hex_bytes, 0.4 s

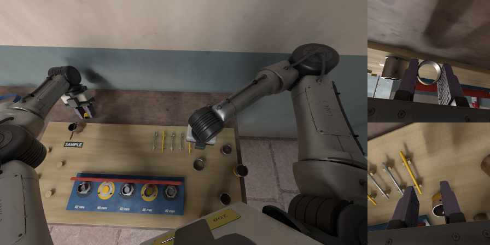R 60 490 116, 1 100 0, 99 -1 -16, 35. L -452 542 252, 9 80 -59, 99 0 16, 31. Base. Head -19 69. Camera 587, 0 93 36, 100 0 0

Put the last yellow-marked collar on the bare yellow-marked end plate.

800800800800800800A1F60B8756D6808C437EAFFF800800800800800
